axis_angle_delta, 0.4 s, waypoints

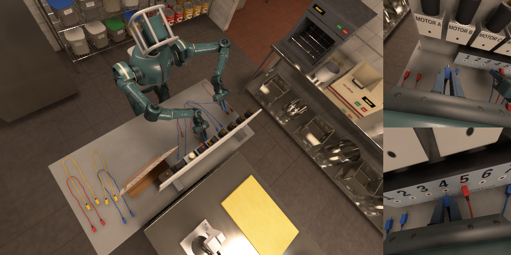R 619 45 69, 73 0 -68, 0 -100 -1, 13. L 535 267 170, 73 0 -68, 0 -100 0, 13. Base. Camera 775 -494 1267, -21 38 -90, 61 77 19

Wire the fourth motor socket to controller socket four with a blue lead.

right position: 2.3 0.0 0.0; gripper: 0.0
left position: 0.0 0.0 0.0; gripper: 0.0
base: 0.0 0.0 0.0
